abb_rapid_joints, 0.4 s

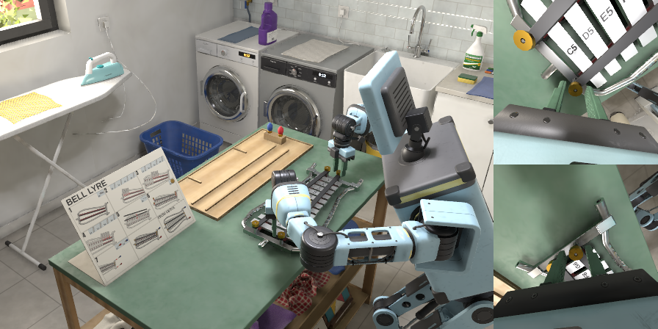R joints 61 88 -26 139 -86 95 10, 323 -369 65, -1 0 -100, -64 76 1, 36. L joints 118 22 -85 94 -90 95 -10, 511 67 66, 0 0 -100, -99 -14 0, 37. Torso joints 380. Base. Camera 408 1421 1145, 14 -85 -51, -99 -16 0
T_ROB_R: MoveAbsJ [60.6,88.2,-26.0,138.8,-86.4,95.0,9.7], vmax, fine, tool0;
T_ROB_R: g_MoveTo 36.5;
T_ROB_L: MoveAbsJ [118.0,22.1,-84.9,94.1,-90.4,94.7,-10.1], vmax, fine, tool0;
T_ROB_L: g_MoveTo 36.5;
Set_torso [380.4];
Set_base [0.0,0.0,0.0];

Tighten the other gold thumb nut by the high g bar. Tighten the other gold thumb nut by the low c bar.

T_ROB_R: MoveAbsJ [59.8,87.7,-25.2,138.7,-86.5,95.5,-42.2], vmax, fine, tool0;
T_ROB_L: MoveAbsJ [118.3,22.1,-85.4,94.2,-90.3,94.3,41.6], vmax, fine, tool0;
Set_base [-0.2,-0.1,0.0];
